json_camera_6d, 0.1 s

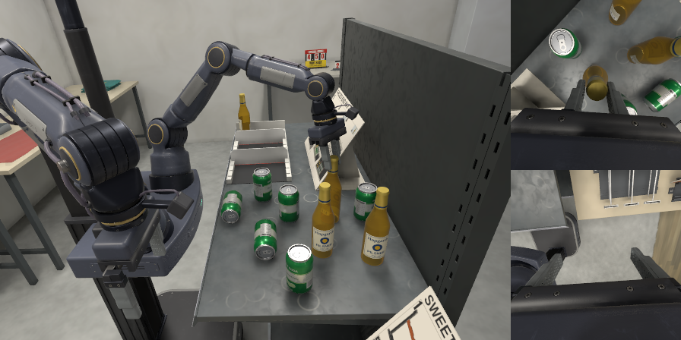R -172 170 486, 7 86 50, -4 50 -86, 110. L 227 -21 899, 23 92 31, -76 37 -54, 33. Base. Camera 652, -7 -86 -50
{"right": {"position": [-0.172, 0.170, 0.486], "rotation": [0.997, -0.042, -0.069, -0.039, 0.505, -0.862], "gripper": 0.110}, "left": {"position": [0.227, -0.021, 0.899], "rotation": [0.611, 0.106, -0.784, -0.756, 0.372, -0.539], "gripper": 0.033}, "base": [0.000, 0.000, 0.000]}

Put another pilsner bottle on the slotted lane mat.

{"right": {"position": [-0.172, 0.170, 0.486], "rotation": [0.997, -0.041, -0.069, -0.039, 0.504, -0.863], "gripper": 0.110}, "left": {"position": [0.227, -0.019, 0.900], "rotation": [0.611, 0.105, -0.785, -0.756, 0.372, -0.539], "gripper": 0.000}, "base": [0.000, 0.000, 0.000]}
